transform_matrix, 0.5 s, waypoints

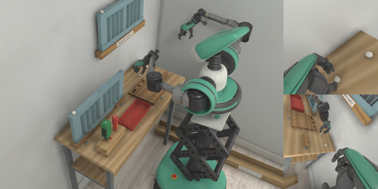R 402 -479 228, 1 -1 -100, 70 71 0, 41, tips 16 9 116, 15 85 118, 6 43 74, -9 40 66, -21 39 59. L 590 -147 40, -1 0 -100, -100 0 1, 28, tips 15 -25 124, 23 -68 126, 6 -68 125, -10 -40 66, -22 -39 59. Base. Camera -174 1272 1291, 34 -65 -68, -86 -50 6
right matrix: -0.715 0.699 0.008 0.402 0.699 0.715 -0.009 -0.479 -0.012 -0.001 -1.000 0.228; gripper: 0.041; thumb: 0.016 0.009 0.116; index: 0.015 0.085 0.118; middle: 0.006 0.043 0.074; ring: -0.009 0.040 0.066; little: -0.021 0.039 0.059
left matrix: 0.000 -1.000 -0.007 0.590 -1.000 0.000 0.001 -0.147 -0.001 0.007 -1.000 0.040; gripper: 0.028; thumb: 0.015 -0.025 0.124; index: 0.023 -0.068 0.126; middle: 0.006 -0.068 0.125; ring: -0.010 -0.040 0.066; little: -0.022 -0.039 0.059
base: 0.000 0.000 0.000

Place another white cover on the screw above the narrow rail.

right gripper: 0.040; thumb: 0.015 0.009 0.116; ring: -0.009 0.041 0.066
left matrix: 0.000 -1.000 0.003 0.588 -1.000 0.000 -0.006 -0.147 0.006 -0.003 -1.000 0.013; middle: 0.007 -0.068 0.125; ring: -0.010 -0.040 0.065
